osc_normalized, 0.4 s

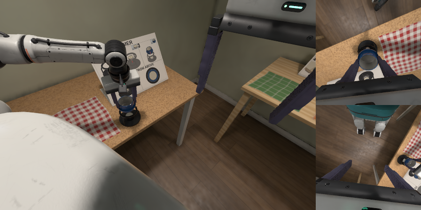R 372 28 1154, 0 0 -100, 0 100 0, 128. L 395 407 900, 10 18 -98, -87 50 0, 69. Base. Camera 135 46 1336, 56 39 -73, 58 -82 0

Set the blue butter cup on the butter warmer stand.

[0.000, 0.000, 0.000, 0.000, 0.000, 0.000, -1.00, 0.002, -0.003, -0.156, -0.005, -0.003, 0.000, 0.02, 0.000, 0.000, 0.000]
